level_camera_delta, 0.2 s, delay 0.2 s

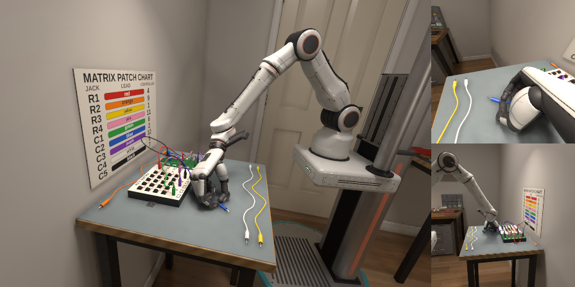R 46 414 540, 34 87 -37, -75 1 -66, 0, tips 25 54 154, 26 77 157, 9 62 105, -14 57 94, -30 55 85. Base. Camera 413, 3 34 94, 100 -9 0

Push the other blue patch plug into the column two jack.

R500500500t502515493i503486492m500500492r500500493l501502493 B500500500
